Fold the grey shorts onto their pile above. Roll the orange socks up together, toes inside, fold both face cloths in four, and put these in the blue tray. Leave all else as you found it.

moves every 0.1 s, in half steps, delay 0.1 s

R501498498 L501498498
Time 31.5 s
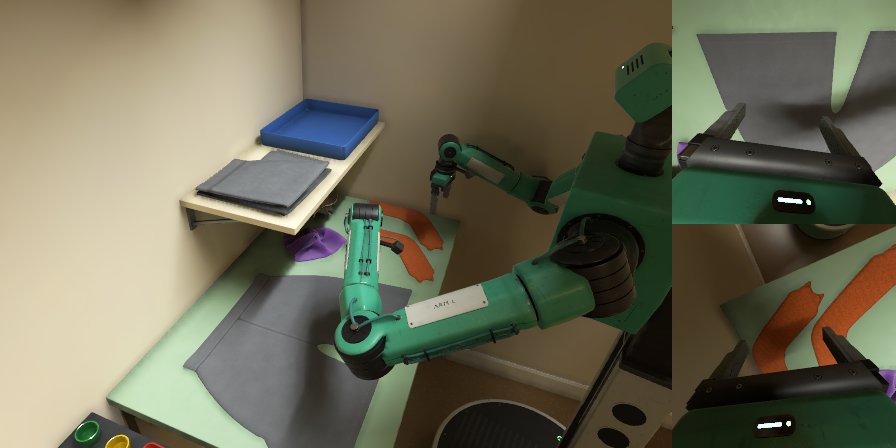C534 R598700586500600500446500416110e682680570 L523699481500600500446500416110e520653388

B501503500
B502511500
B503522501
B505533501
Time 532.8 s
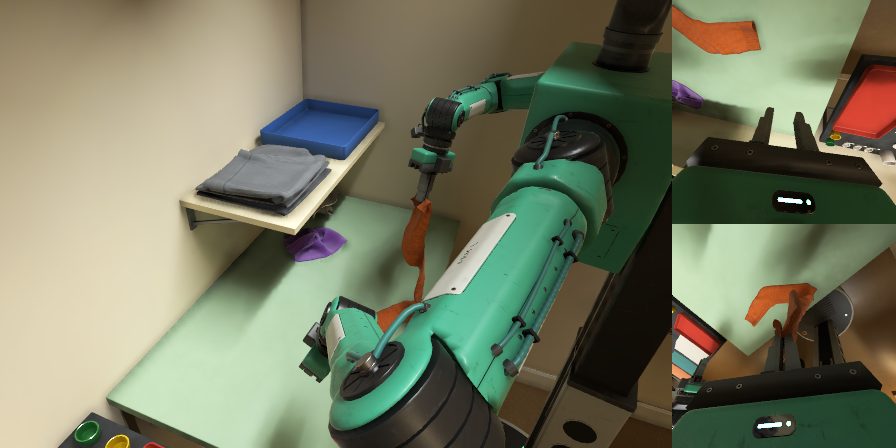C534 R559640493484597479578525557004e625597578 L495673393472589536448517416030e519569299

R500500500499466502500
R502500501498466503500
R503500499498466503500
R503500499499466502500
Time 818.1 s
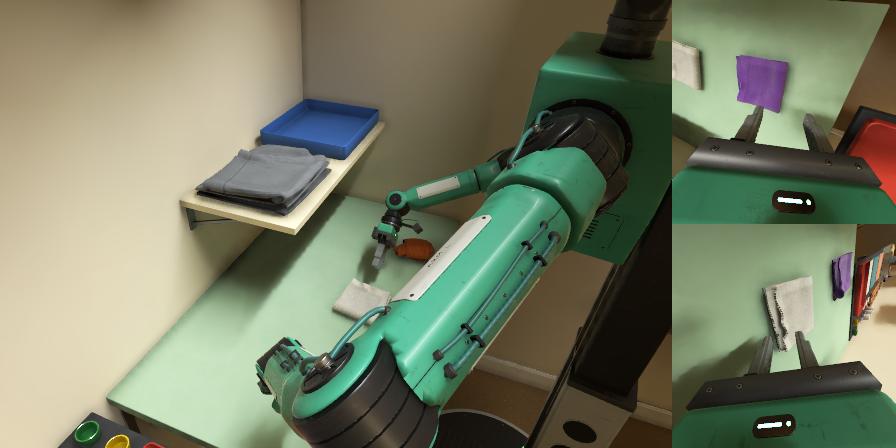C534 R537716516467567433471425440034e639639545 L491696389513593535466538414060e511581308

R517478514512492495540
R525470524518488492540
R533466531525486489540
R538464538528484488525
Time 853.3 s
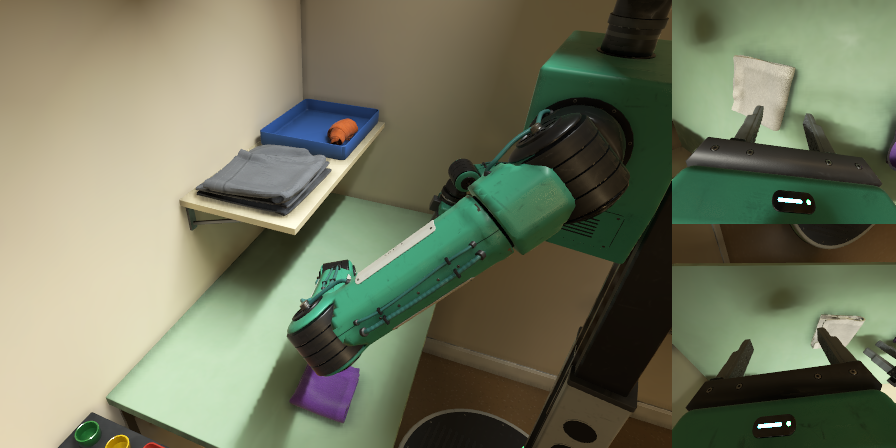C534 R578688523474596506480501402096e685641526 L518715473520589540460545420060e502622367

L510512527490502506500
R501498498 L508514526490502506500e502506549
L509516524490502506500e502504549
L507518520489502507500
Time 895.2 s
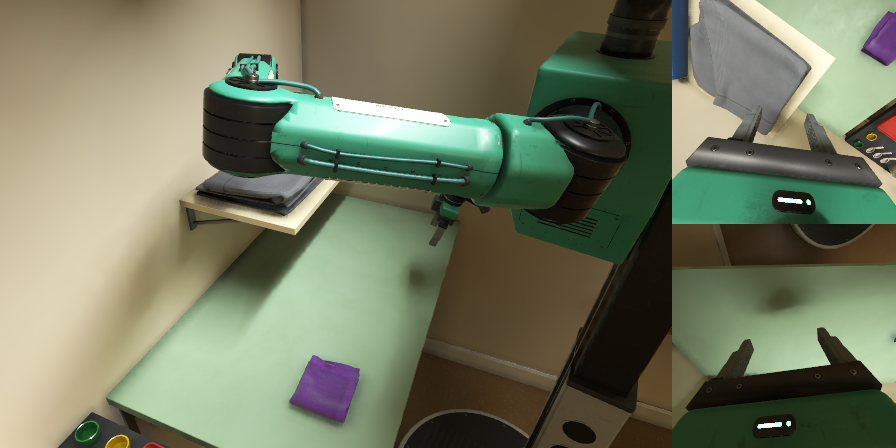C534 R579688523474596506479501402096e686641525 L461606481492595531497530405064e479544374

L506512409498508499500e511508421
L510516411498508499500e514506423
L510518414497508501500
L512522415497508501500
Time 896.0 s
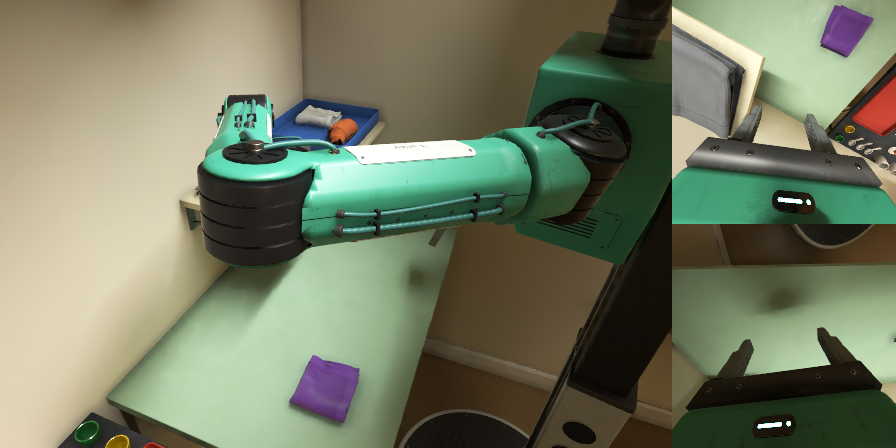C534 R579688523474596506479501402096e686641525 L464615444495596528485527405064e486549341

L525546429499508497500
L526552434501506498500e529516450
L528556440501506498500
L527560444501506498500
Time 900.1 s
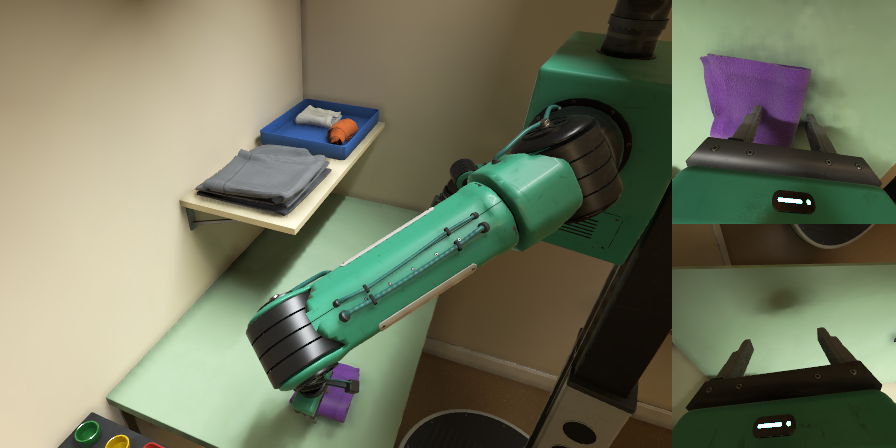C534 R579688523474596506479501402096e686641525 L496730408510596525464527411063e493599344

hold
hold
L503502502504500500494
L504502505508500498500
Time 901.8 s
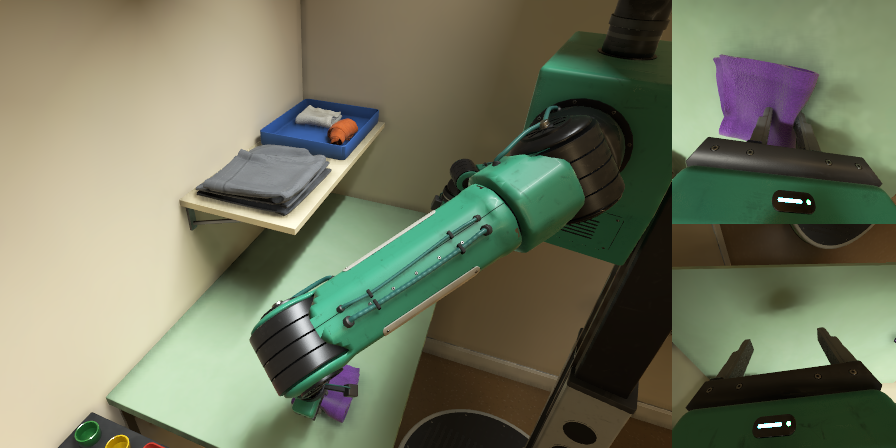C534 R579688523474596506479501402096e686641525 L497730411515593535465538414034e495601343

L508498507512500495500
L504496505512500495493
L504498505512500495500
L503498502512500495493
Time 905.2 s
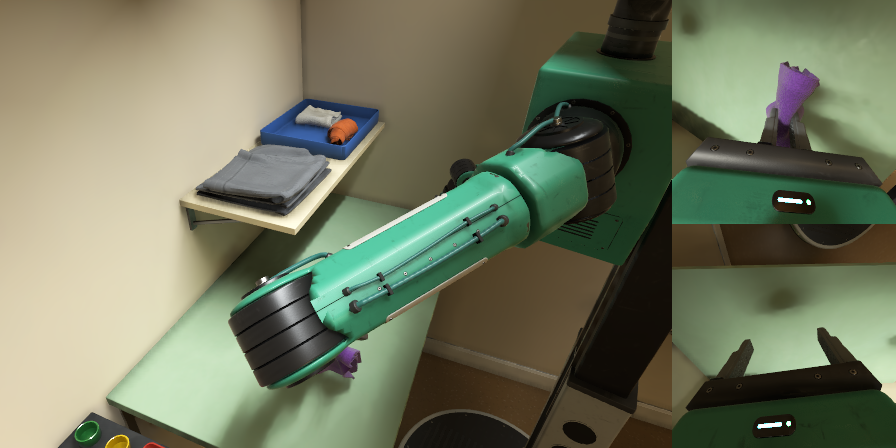C534 R579688523474596506479501402096e686641525 L502695423516589543467546417016e492582332

L500454504497498501500
L501456503497498501500
L501456503499498502500
L499466502499498502500
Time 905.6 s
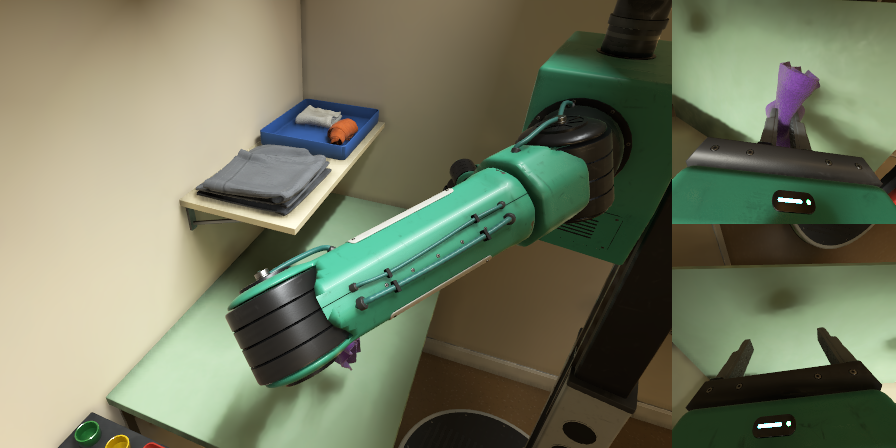C534 R579688523474596506479501402096e686641525 L501686424515589542468545416016e493577329

L499476502
hold
L502494501
hold
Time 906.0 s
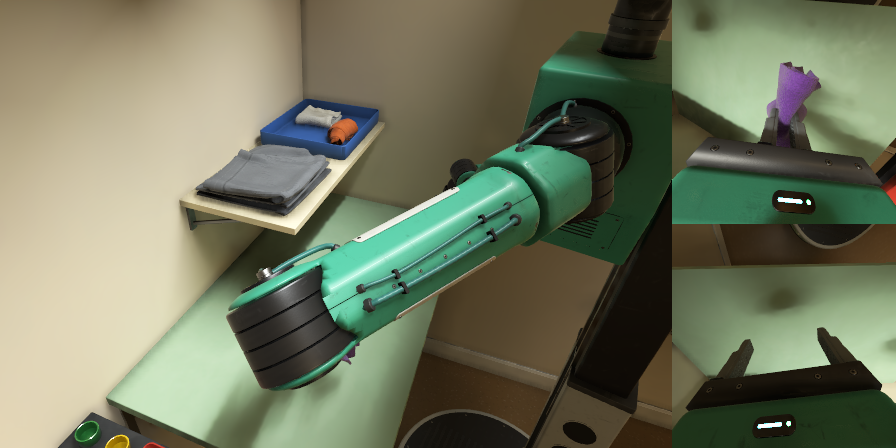C534 R579688523474596506479501402096e686641525 L501681424514590542469544416016e494575327

L503498499
hold
hold
hold
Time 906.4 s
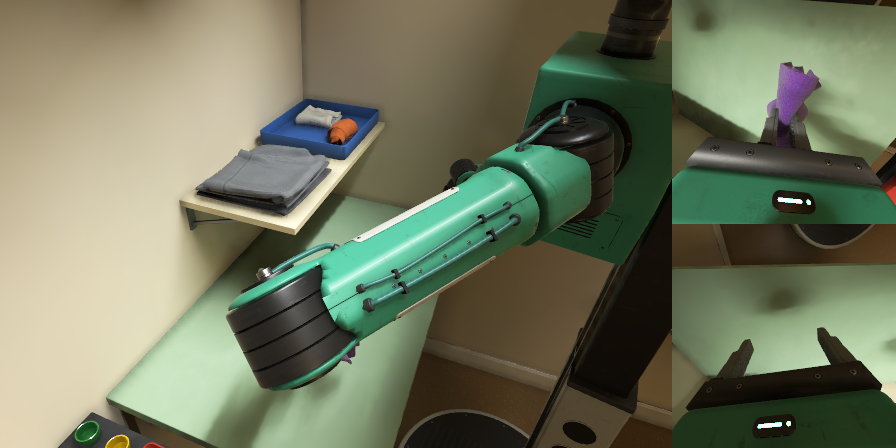C534 R579688523474596506479501402096e686641525 L501681424514590542469544416016e494575327

hold
hold
hold
hold
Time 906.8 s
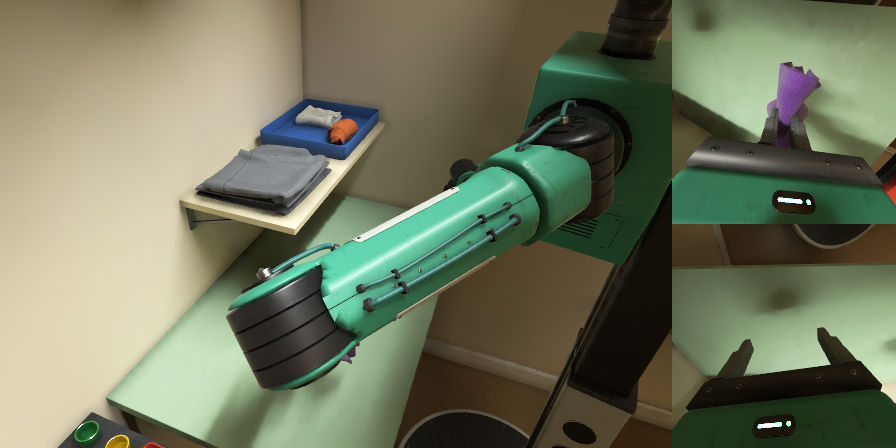C534 R579688523474596506479501402096e686641525 L501681424514590542469544416016e494575327

hold
hold
hold
hold
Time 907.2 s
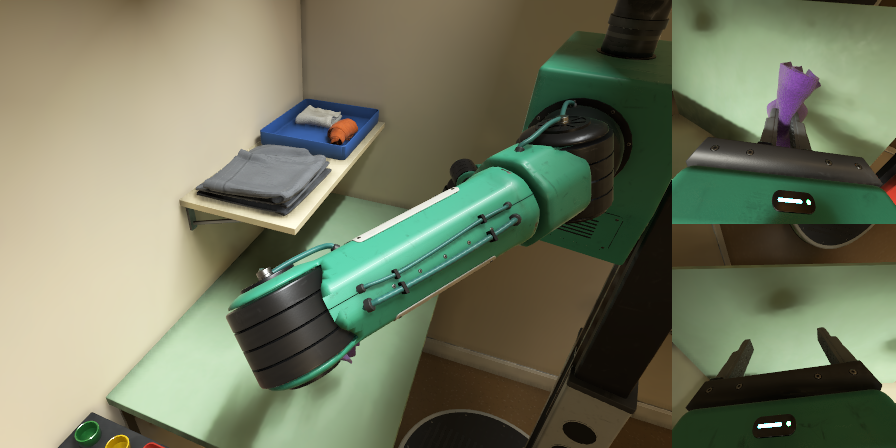C534 R579688523474596506479501402096e686641525 L501681424514590542469544416016e494575327

L503482499499498502500
L502464501499496502500
L499442502499496502500
L501428503500494500500
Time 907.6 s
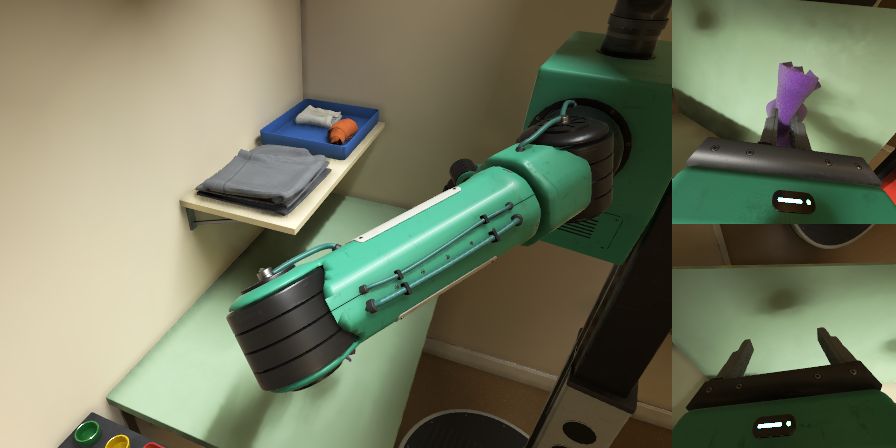C534 R579688523474596506479501402096e686641525 L501677424513590542470544415016e495574326

L500420504502494501500e512466475
L498420508501494503500
L495420509499494502500
L494422510500494500500
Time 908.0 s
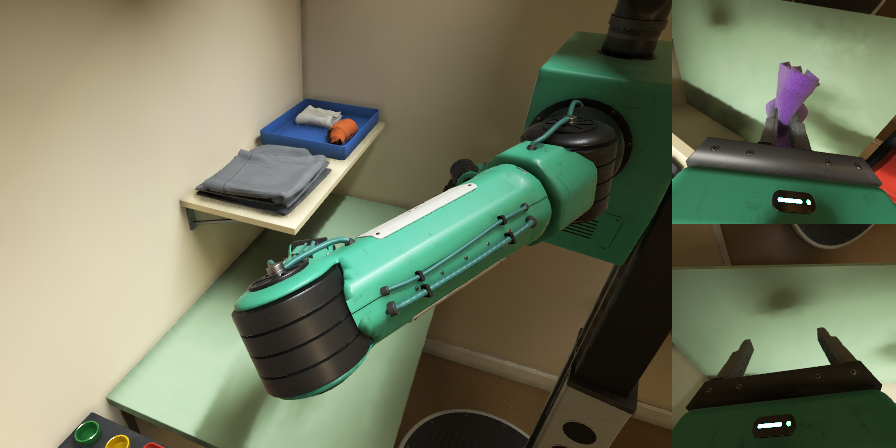C534 R579688523474596506479501402096e686641525 L500661425510590543473544414016e497567320

L492422509502494501500
L493422512501494503500
L493422512501494503500
L492422514499492502500
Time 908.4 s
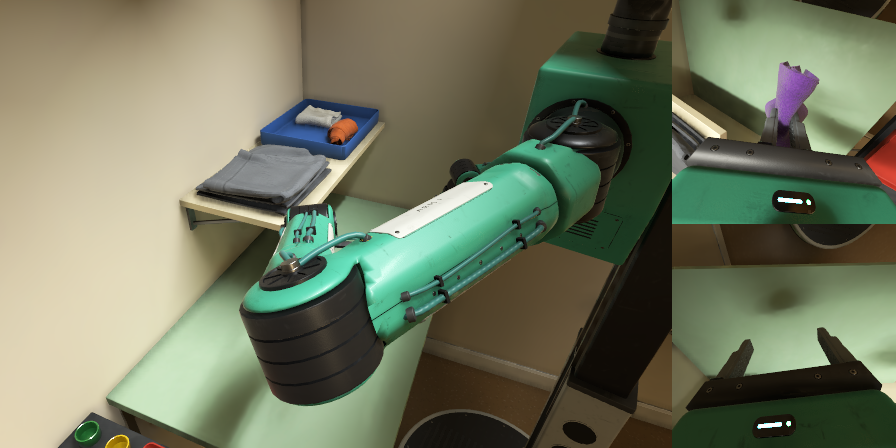C534 R579688523474596506479501402096e686641525 L498645427507590544476544413016e500563317

L490422517502492501500e497476501
L486424520502494501500
L487426523502494501500
L486428524501494503504
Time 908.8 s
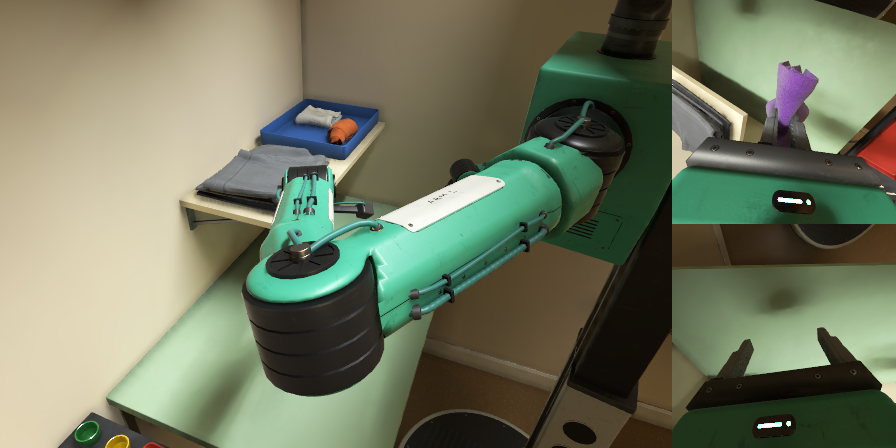C534 R579688523474596506479501402096e686641525 L495629431504590544480544413016e500559316

L484428528501494503500
L481430533502494501500
L481432537502492501500
L479436541501492503500e476472534
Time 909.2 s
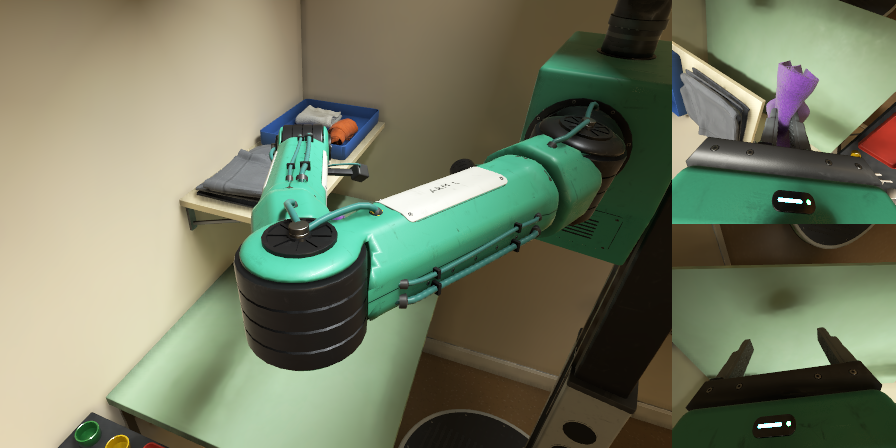C534 R579688523474596506479501402096e686641525 L491614437501589545484545412016e498555320

L477442544501492503500
L476448551502492501500
L475456559502492501500
L475464564502492501500
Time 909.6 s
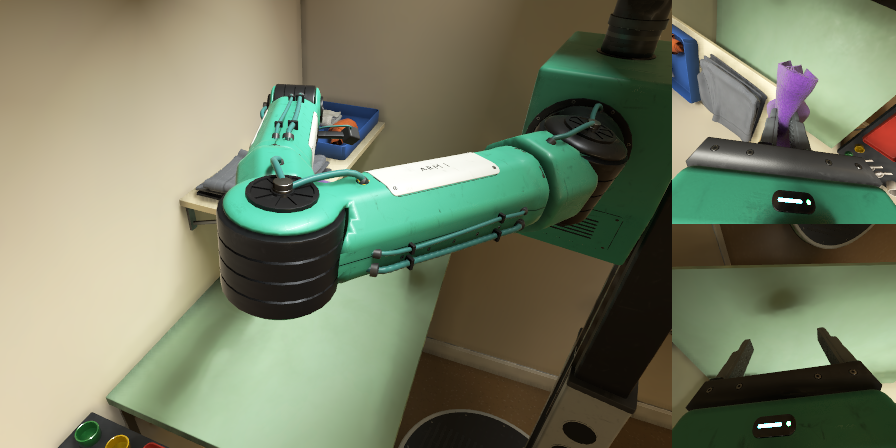C534 R579688523474596506479501402096e686641525 L486602446498589546489545412016e492550328

L477470568502494501500
L481474570502494501500e471478574
L482476571e474476573
L484480572502496501500
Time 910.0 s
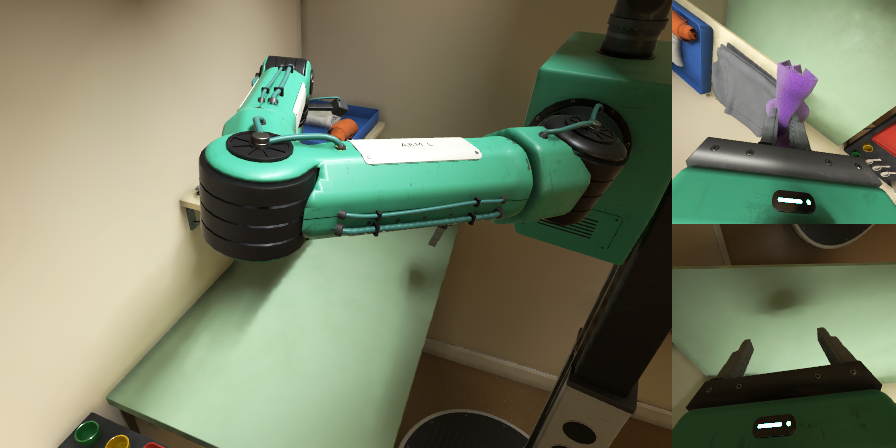C534 R579688523474596506479501402096e686641525 L480595461495589546493546411016e486546342

L483482573502494501500
L485486574502494501500
L485490574502494501500
L484492572
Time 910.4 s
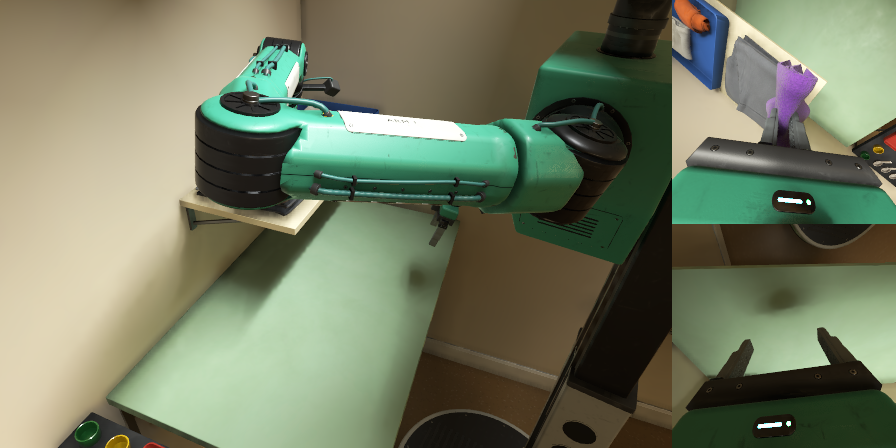C534 R579688523474596506479501402096e686641525 L476592477494588547496546411016e481542358

L489494556500496500500
L495496536e497492542
L498498515
hold
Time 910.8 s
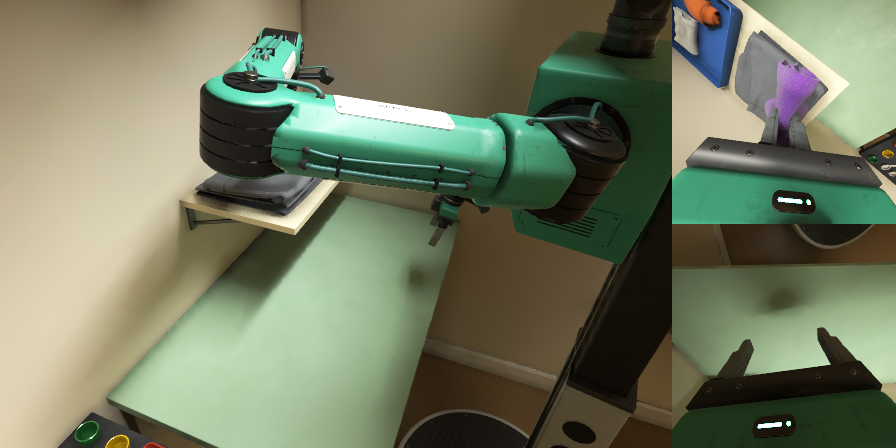C534 R579688523474596506479501402096e686641525 L473591489493588546498546411015e479541370

hold
hold
hold
L503498499
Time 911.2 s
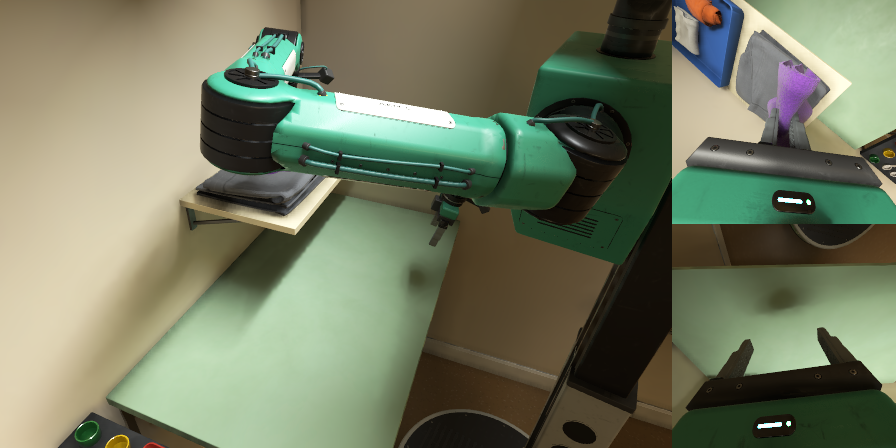C534 R579688523474596506479501402096e686641525 L473591490492588547498547411015e479541371

hold
hold
hold
hold
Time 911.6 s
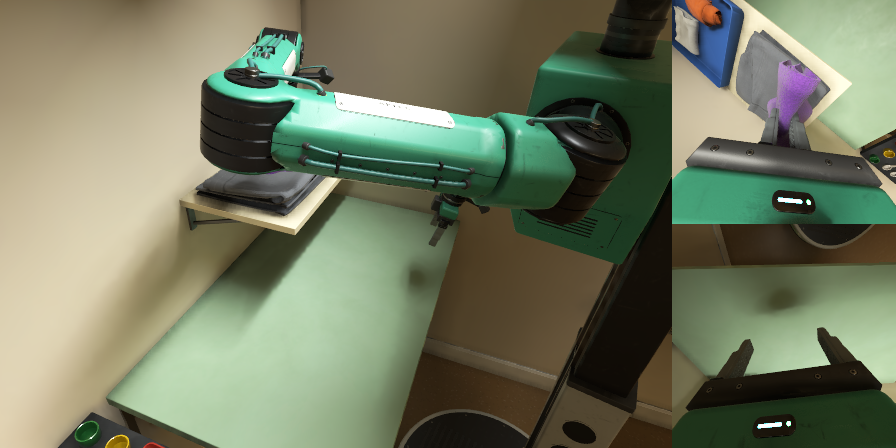C534 R579688523474596506479501402096e686641525 L473591490492588546498546411015e479541371

B505497492
B515490478
B527481461
B537474447
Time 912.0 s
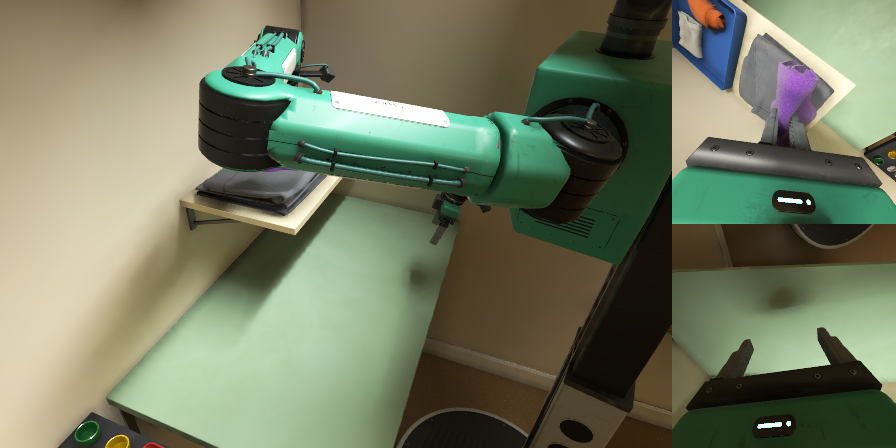C534 R581687525474596508476501403096e687641526 L474590495494588547495547412015e477541378

B544469437
B547467432
B547467431
L507492488502500501500 B544469435
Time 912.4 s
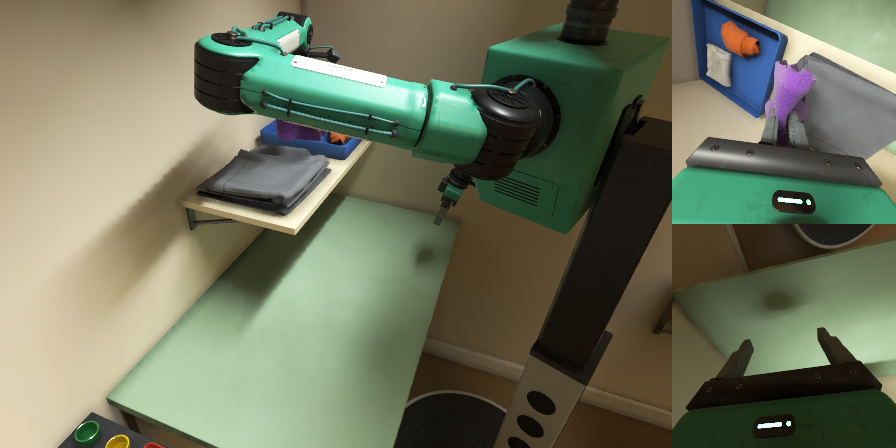C534 R591688554476596511460501409096e697641534 L481592544502588547480546413015e464541426

B537473445
B528480458
B518488473
hold
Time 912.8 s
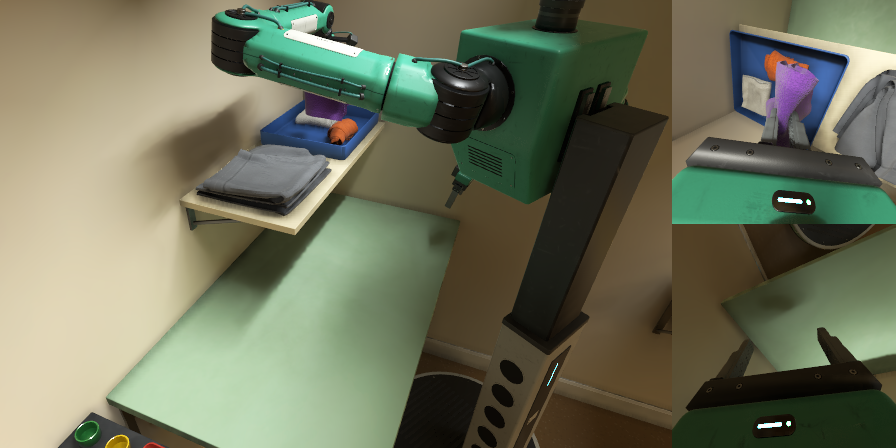C534 R607688577478596515445500416096e708640539 L497591584509588546467546418015e459541470

L495496485
hold
hold
hold
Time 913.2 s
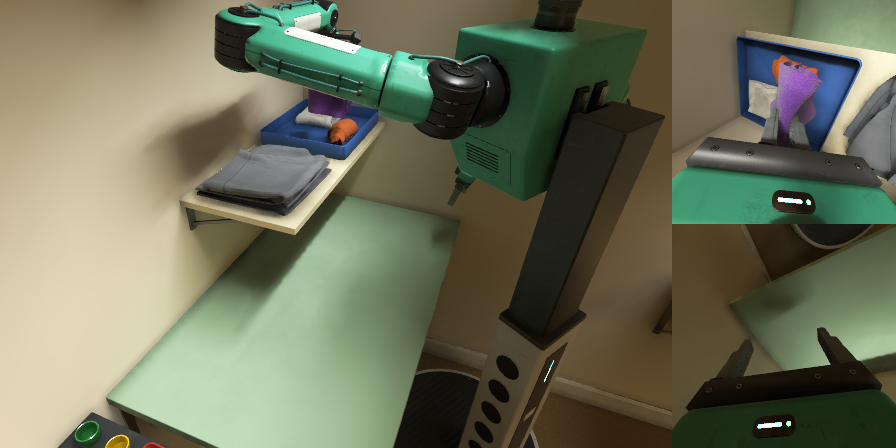C534 R609687577478596516444501417096e709641539 L498590586510588546465547419015e459541474

hold
hold
hold
hold
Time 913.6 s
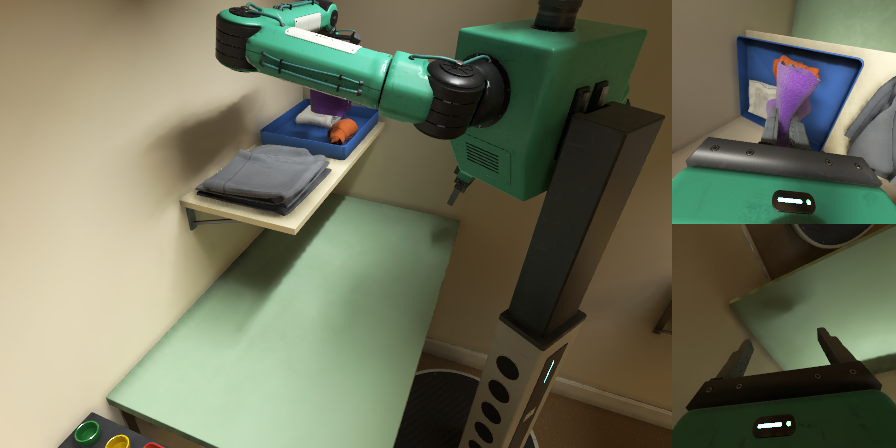C534 R609688579478596515444501417096e708641539 L499591588511588546465546419015e459541475

hold
hold
hold
hold
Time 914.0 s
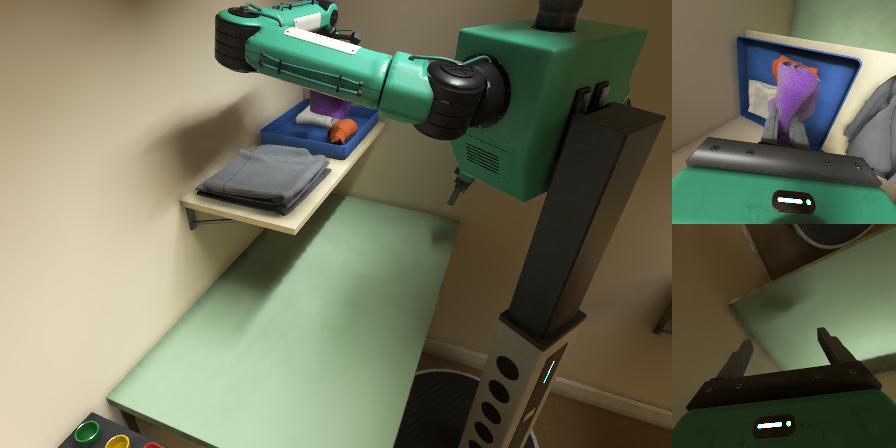C534 R609688578478596516444501417096e709641539 L498591587510588546465547419015e459541475

hold
hold
hold
hold
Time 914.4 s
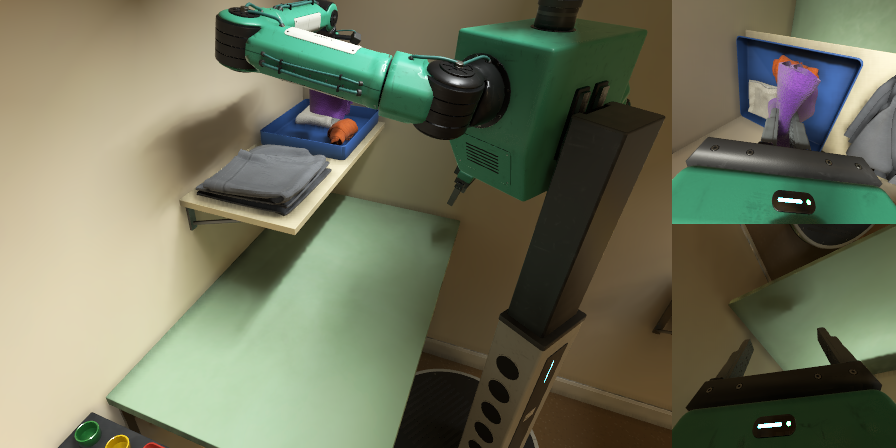C534 R609688578478596516444501417096e709641539 L498591587510588546465547419015e459541475

hold
hold
hold
hold
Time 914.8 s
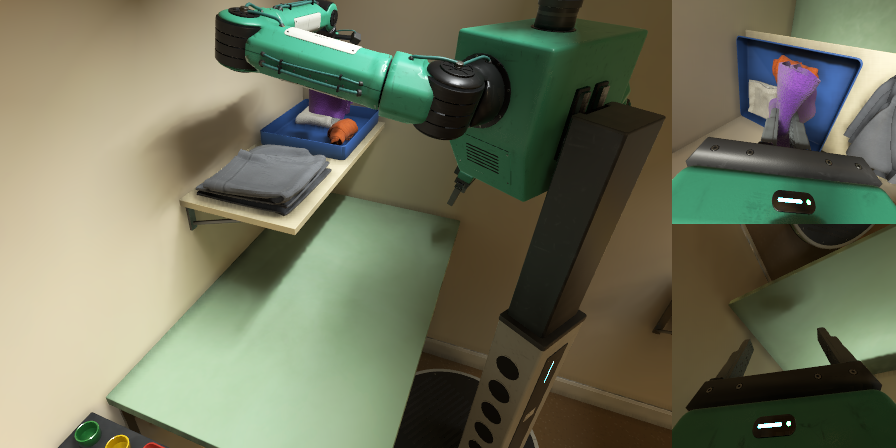C534 R609688578478596516444501417096e709641539 L498591587510588546465547419015e459541475

L494498506
L487498515503500499500
L476500525
L469502533504500498500
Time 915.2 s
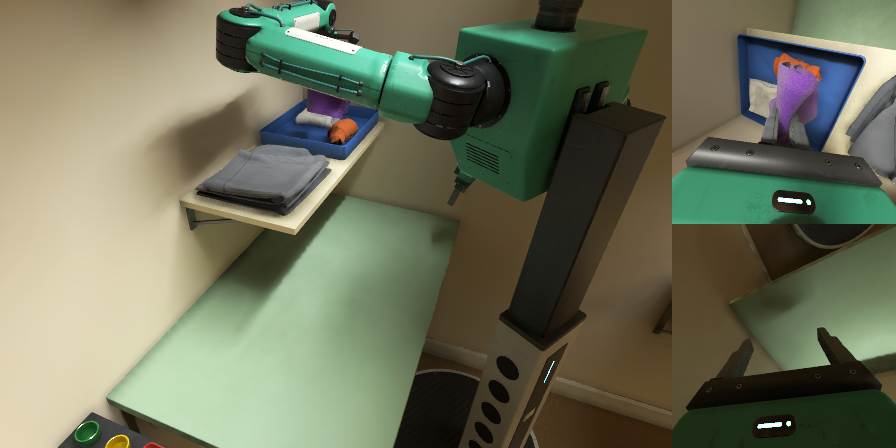C534 R609688578478596516444501417096e709641539 L497591589511588547465547419015e459541476

L466504538504500498500
L468506539505500499500
L471508539505500499500e509510528
L471510539505500499500
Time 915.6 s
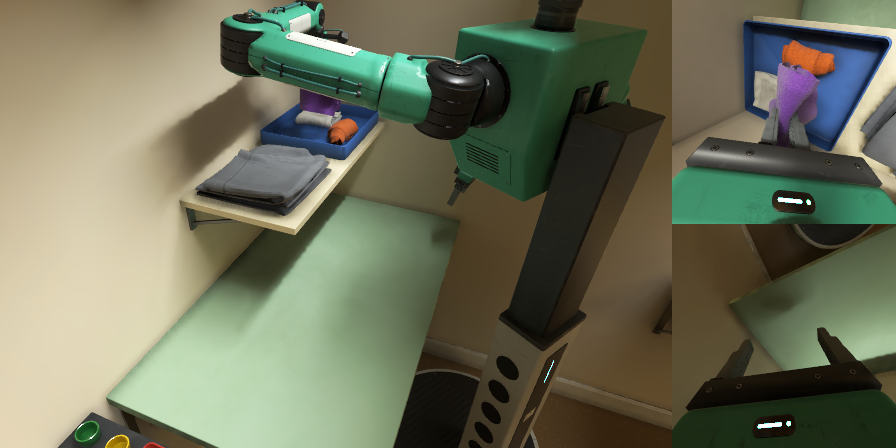C534 R608688578478596516444501417096e709641539 L490592597512587548466550420015e460545480

L471510539505500499500
L473514540504500498500
L475518539506500497500
L476522537506500497500
